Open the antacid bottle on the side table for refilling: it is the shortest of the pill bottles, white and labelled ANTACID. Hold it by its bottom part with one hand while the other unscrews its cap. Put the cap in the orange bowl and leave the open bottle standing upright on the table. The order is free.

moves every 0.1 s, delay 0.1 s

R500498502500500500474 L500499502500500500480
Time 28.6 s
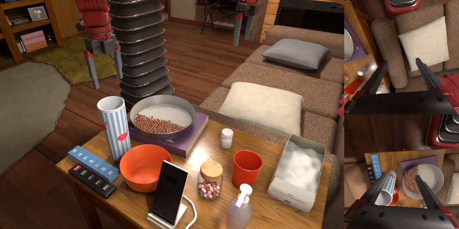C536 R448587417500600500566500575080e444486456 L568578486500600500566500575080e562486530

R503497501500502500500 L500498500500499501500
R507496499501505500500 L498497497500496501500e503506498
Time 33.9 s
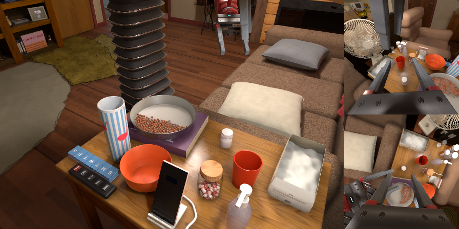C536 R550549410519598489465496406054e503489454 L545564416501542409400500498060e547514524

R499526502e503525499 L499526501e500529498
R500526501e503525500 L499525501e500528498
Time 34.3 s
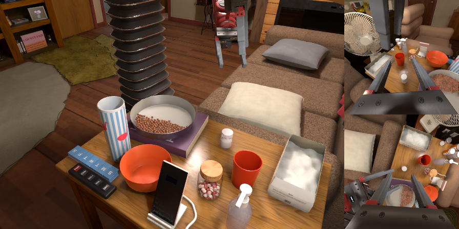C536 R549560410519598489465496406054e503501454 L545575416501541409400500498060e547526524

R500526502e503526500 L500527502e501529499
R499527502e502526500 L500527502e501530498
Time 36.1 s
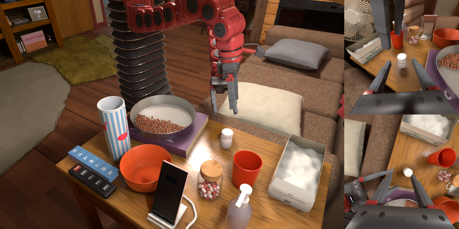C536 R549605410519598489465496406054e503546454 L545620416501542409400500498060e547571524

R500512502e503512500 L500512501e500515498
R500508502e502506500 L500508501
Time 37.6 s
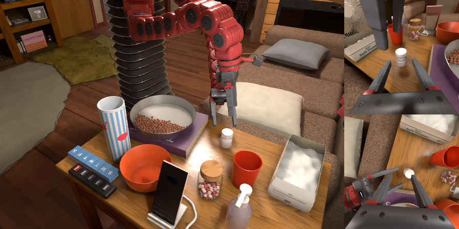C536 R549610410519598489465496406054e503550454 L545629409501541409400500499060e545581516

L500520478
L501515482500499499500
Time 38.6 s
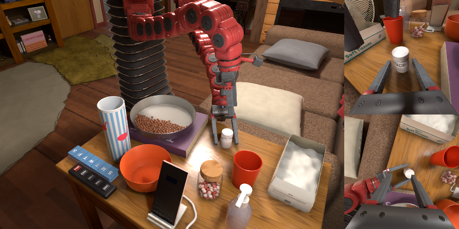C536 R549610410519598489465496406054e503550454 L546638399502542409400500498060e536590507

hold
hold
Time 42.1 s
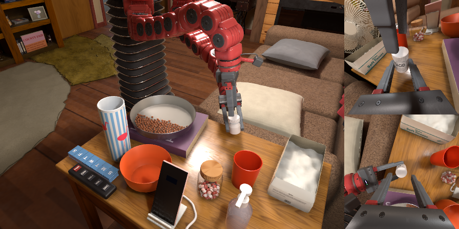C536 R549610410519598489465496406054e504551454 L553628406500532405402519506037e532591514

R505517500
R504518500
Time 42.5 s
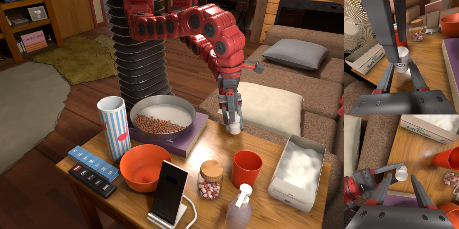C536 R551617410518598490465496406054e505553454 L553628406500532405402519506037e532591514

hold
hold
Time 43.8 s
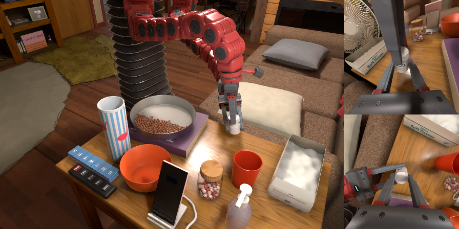C536 R551619409518598489475494403037e506554454 L553628406500532405402519506037e532591514

R499498501491449506500
R500498502489441507500
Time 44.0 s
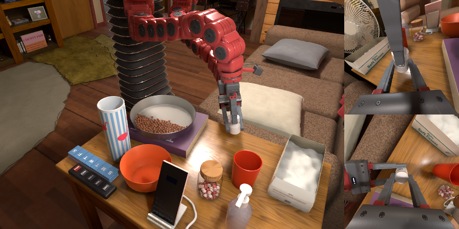C536 R551619409518598489497489401037e506554454 L553628406500532405402519506037e532591514

R499498502489437507500
R499498502488434507500
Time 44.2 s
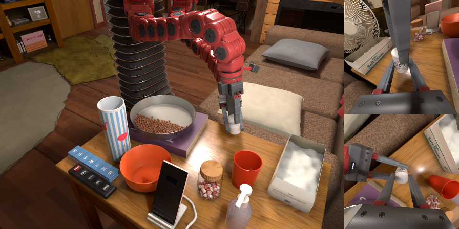C536 R551619409518598489541483410037e506554454 L553628406500532405402519506037e532591514

R499498501488434508500
R499498501488434508500 L500498501499500500500
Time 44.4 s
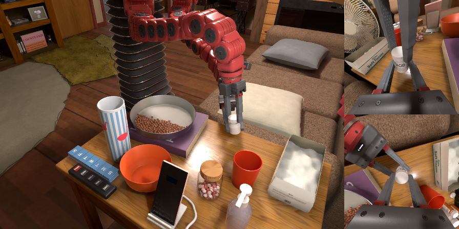C536 R551619409518598489573479435037e506554454 L553628406500532405402519506037e532591514

R499498501488434508500
R499498502488434508500
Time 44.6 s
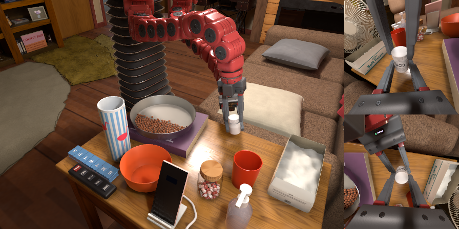C536 R551619409518598489590479461037e506554454 L553628406500532405402519506037e532591514

R499498502488434508500
R499498502488434508500
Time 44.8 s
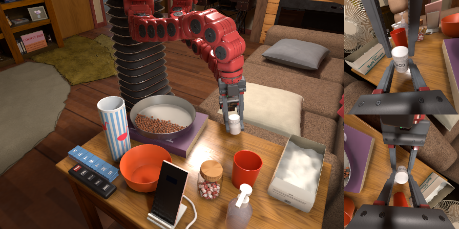C536 R551618409518598489598483510037e506554454 L553628406500532405402519506037e532591514

R499498502488433508500
R499498502488433508500
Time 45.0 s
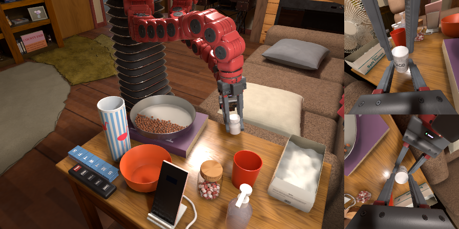C536 R551618409518598489591488540037e506554454 L553628406500532405402519506037e532591514

R499498502488434508500
R499498502488434508500
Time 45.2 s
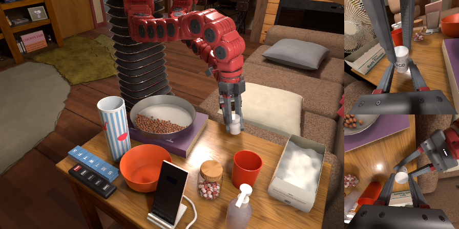C536 R551618409518598489568496573037e505554454 L553628406500532405402519506037e532591514

R500498502488434508500
R500499502488434508500
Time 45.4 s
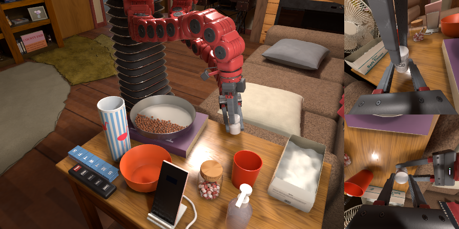C536 R551618409518598489524507597037e505554454 L553628406500532405402519506037e532591514

R500498502488434508500
R499498502488434508500
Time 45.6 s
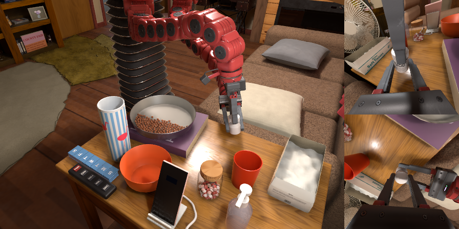C536 R551618409518598489484514598037e506554454 L553628406500532405402519506037e532592514

R499498502488433508500
R499499502488433508500
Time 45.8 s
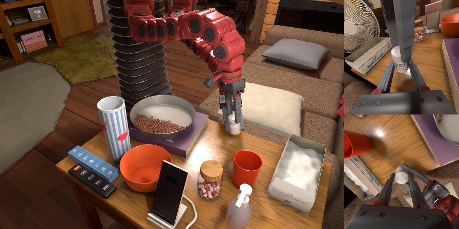C536 R551618409518598489455518588037e506554454 L553628406500532405402519506037e532592514

R500499502488434508500
R500499502488436507500
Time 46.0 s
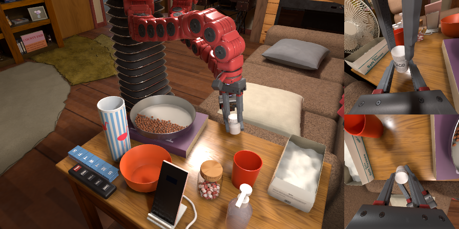C536 R551618409518598489418521553037e506554454 L553628406500532405402519506037e532592514

R500498502489439507500
R499497502490446506500
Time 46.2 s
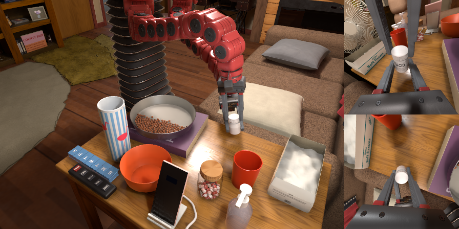C536 R551618409518598489403520516037e506554454 L553628406500532405402519506037e532592514

R499496503492455505500
R498494503494467504500
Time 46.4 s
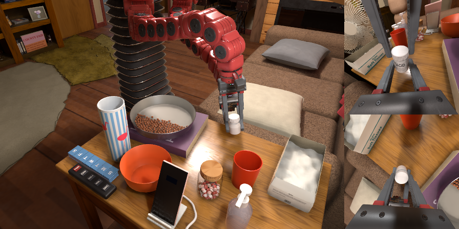C536 R551618409518598489402517490037e506553454 L553628406500532405402519506037e532592515

R498492503496478502500
R498490503498488501500
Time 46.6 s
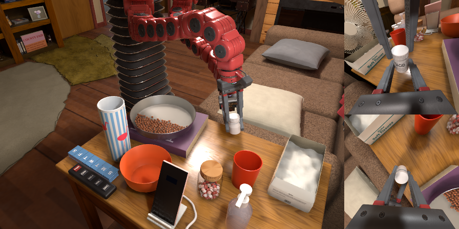C536 R551617410518598489406514467037e505553454 L553628406500532405402519506037e532592515

R498491503
R498492502
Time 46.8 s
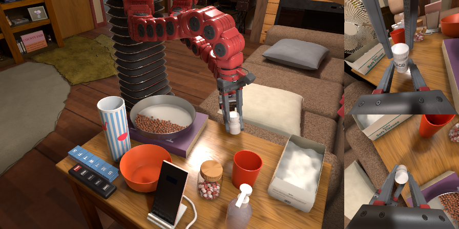C536 R551616410518598489410512458037e505553454 L553628406500532405402519506037e532592514

R499494502
hold
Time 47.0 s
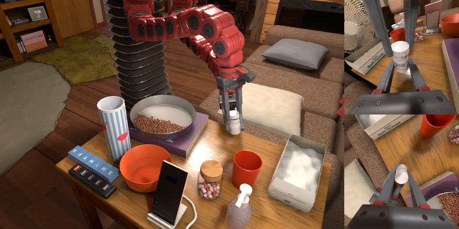C536 R550615410518598489410512457037e505552454 L553628406500532405402519506037e532592514

hold
hold
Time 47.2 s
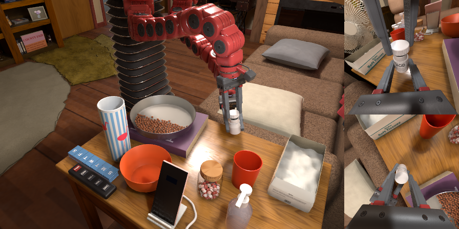C536 R550614410518598489410512458037e505552454 L553628406500532405402519506037e532592514

R495493499
R489488496500502500500
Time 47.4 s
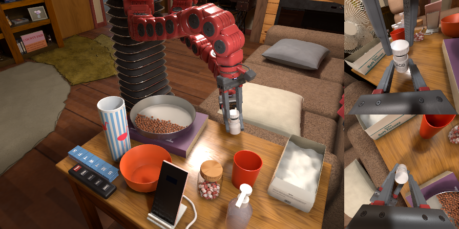C536 R550614410518598489410512458037e505552454 L553628406500532405402519506037e532592514

R478480490500505500500
R467476484501508501500
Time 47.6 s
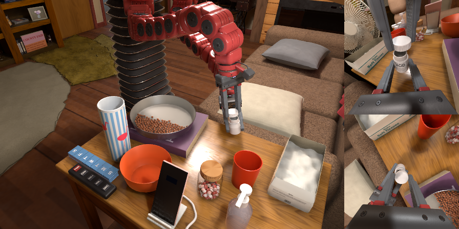C536 R547611409518598489409512459037e503550453 L553628406500532405402519506037e532592514

R453479474500511501500
R442486466500514503500
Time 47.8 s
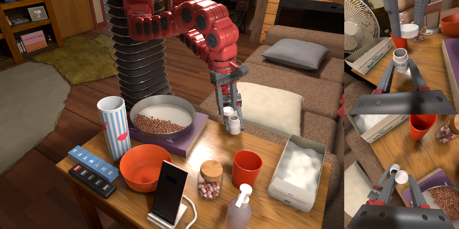C536 R540607404517598488407512465037e499547451 L553628406500532405402519506037e532592514

R434497460498516504500e476495484
R430504457496518506500e478496486
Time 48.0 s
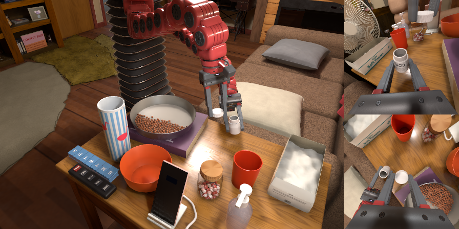C536 R529606397514598487404510474037e494544448 L553628406500532405402519506037e532592514

R427511456494519507500e479508487
R425515458492519509500e481508488
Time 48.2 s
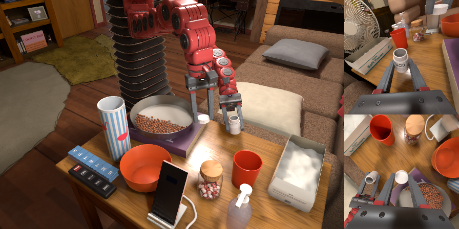C536 R519607391510598484402507482037e492546447 L553628406500532405402519506037e532592514

R425516460490519510500e481519490
R428518463489519510500e481526492
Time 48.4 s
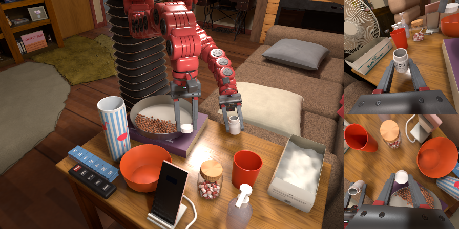C536 R506610383503598479400502493037e488546445 L553628406500532405402519506037e532592514

R437520469488517509500e484537494 L498499500501499501500e500501499
R448521475489514507500e488541497 L495499498502498503500e498491493
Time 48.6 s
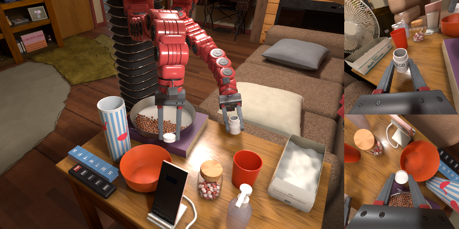C536 R494614377495596473400496505037e484550443 L553628406500532405402519506037e532592514

R462523481491510506500 L490501494504496507500
R473527486493507504500 L486503491505495510500
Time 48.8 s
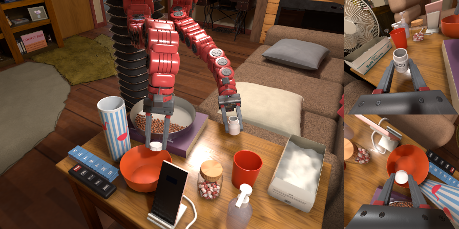C536 R485617372489594468401493513037e481557442 L552628405501533406402517505037e532591514

R485530491 L483507488506495512500
R492534495 L483511489506495511500
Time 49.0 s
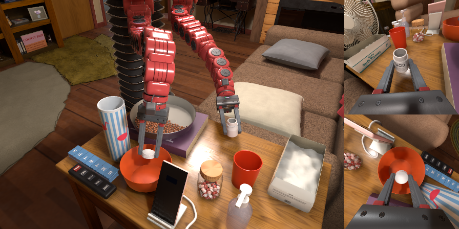C536 R481622370485593465402491518037e480562442 L549629403502536407401510502037e531587511

R497531495 L489515493505496508500
R499528498 L493517497504498505500
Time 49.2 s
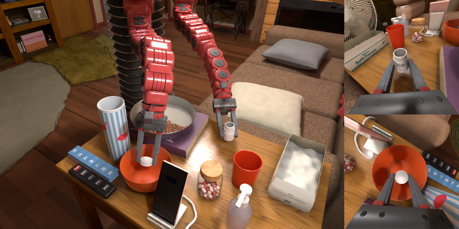C536 R479629368484592465402490518037e480567442 L547632400502540408400504499037e531585508

R499520498 L498516500502499503500
R499516500 L498512503
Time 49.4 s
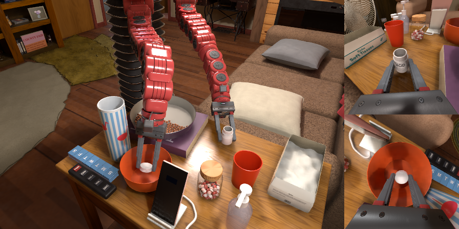C536 R479635367484592465402490518037e480568441 L546636399502542409400501498037e534586506

R500508501 L499507504
R499503502499500500500e504494499
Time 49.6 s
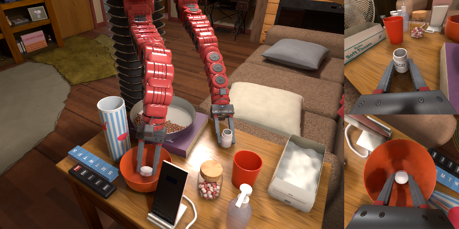C536 R479638367485592464402491518037e480567440 L545638399502542409400500498037e535588506

R500499503 L500499503
hold
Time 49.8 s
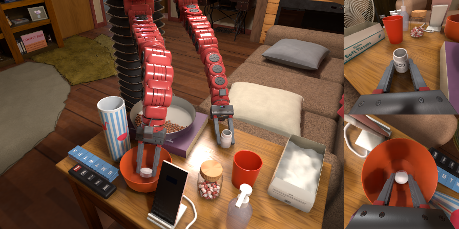C536 R479638367485592464402491518037e481564440 L545638399502542409400500498037e536589507

hold
R500499503
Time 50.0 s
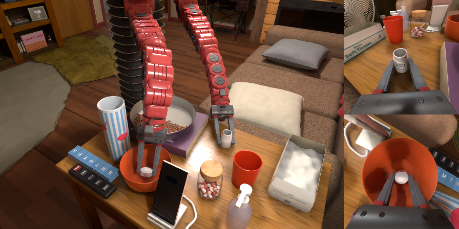C536 R479638367484592464402491518037e481563440 L545638399502542409400500498037e536589507

hold
L500499503
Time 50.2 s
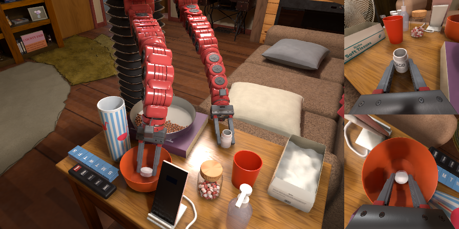C536 R479638367484592464402491518037e481562440 L545638399502542409400500498037e536589507

hold
R500498501
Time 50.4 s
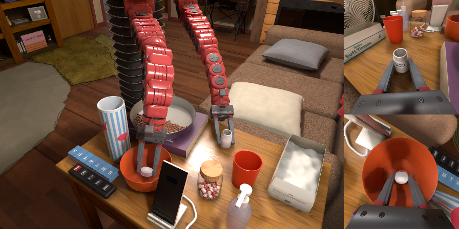C536 R479638367484592464402491518037e481562440 L545638399502542409400500498037e536589507

hold
hold
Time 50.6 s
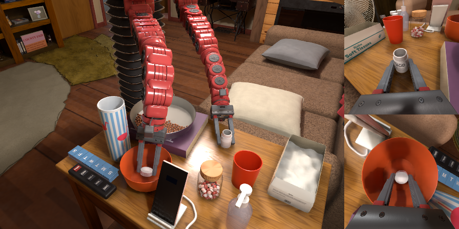C536 R479638367484592464402491518037e481562440 L545638399502542409400500498037e536589507

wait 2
L500498503
hold
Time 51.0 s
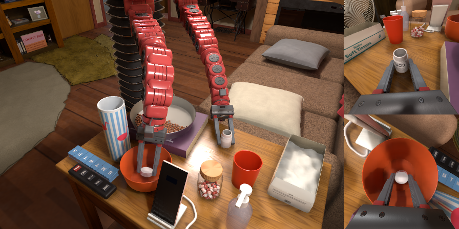C536 R479638367484592464402491518037e481562440 L545638399502542409400500498037e536589507

hold
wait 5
R500498502500500500513 L500498503500500500523
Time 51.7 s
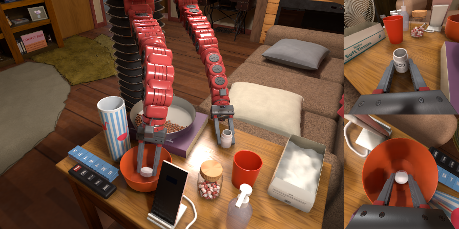C536 R479638367484592464402491518037e481562440 L545638399502542409400500498037e536589507

hold
hold
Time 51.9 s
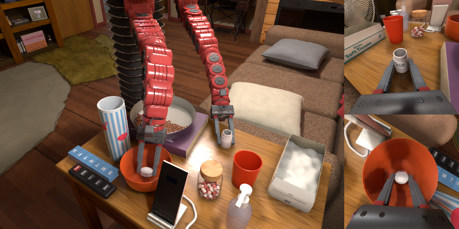C536 R479637367485592464402491518037e481562440 L545638399502542409400500498037e536589507

R499500503
L499497503
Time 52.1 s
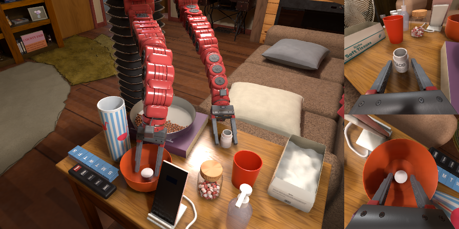C536 R479638367485592464402491518050e481563440 L546638399502542409400500498060e536589507

hold
hold
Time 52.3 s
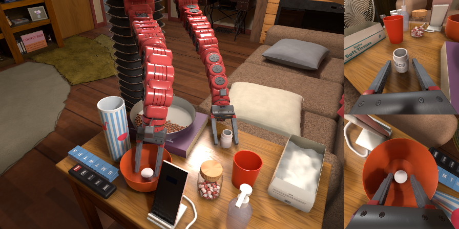C536 R479638367484592464402491518050e481563440 L545638399502542409400500498060e536589507

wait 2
R500497502
R500494502 L500498505e496496499
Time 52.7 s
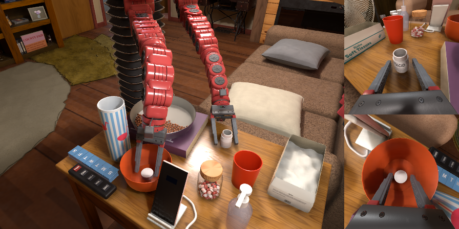C536 R479638367484592464402491518050e481563440 L545638399502542409400500498060e536589507

R500491502 L500495509e488491500
R500484503 L499489513
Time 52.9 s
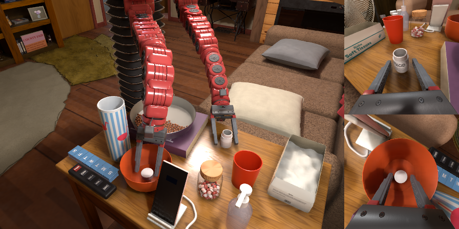C536 R479638367484592464402490518050e481564440 L545638399502542409400500498060e535588507

R500478505 L498484518
R501469507 L499481524
